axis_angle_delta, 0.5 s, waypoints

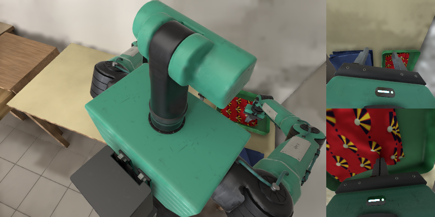R 706 -170 24, 0 0 -100, 24 -97 0, 2. L 504 90 230, 9 2 -100, 98 20 9, 70. Base. Camera -104 -116 1006, 43 34 -84, 67 -75 4

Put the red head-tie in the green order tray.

right position: 0.3 -0.2 -0.1; rotation: -0.34 -0.93 0.15 0.2; gripper: 0.1
left position: 0.0 -0.1 0.0
base: 0.0 -0.1 0.0
